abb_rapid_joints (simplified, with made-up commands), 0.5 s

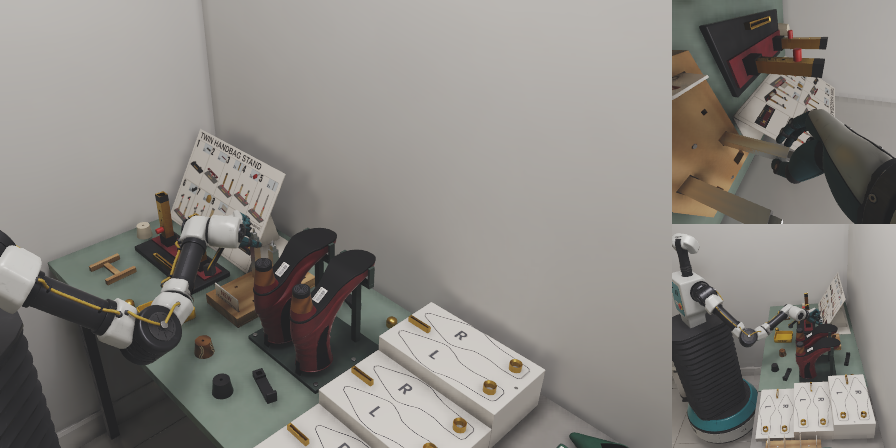R joints 18 46 92 50 -46 -67, 590 -513 146, 59 -50 -64, 65 76 0, 25, tips 15 28 125, 24 67 126, 6 68 125, -10 40 66, -22 39 60. Torso joints 294. Base. Camera -808 -903 1076, 85 10 -52, 12 -99 0
MoveAbsJ [18.3,46.4,91.7,49.7,-45.9,-67.1], v10, fine, tool0;
g_MoveTo 24.8;
Set_thumb [15.1,27.9,124.7];
Set_index [24.1,67.2,125.5];
Set_middle [6.4,68.3,125.0];
Set_ring [-9.8,40.2,66.0];
Set_little [-21.6,38.9,59.6];
Set_torso [294.2];
Set_base [0.0,0.0,0.0];

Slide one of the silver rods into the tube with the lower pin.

MoveAbsJ [18.3,46.3,91.4,49.8,-45.8,-67.4], v10, fine, tool0;
g_MoveTo 2.0;
Set_thumb [15.0,31.1,124.0];
Set_index [23.3,62.0,124.9];
Set_middle [6.3,60.0,125.0];
Set_ring [-9.9,40.2,66.1];
Set_little [-21.4,38.8,59.5];
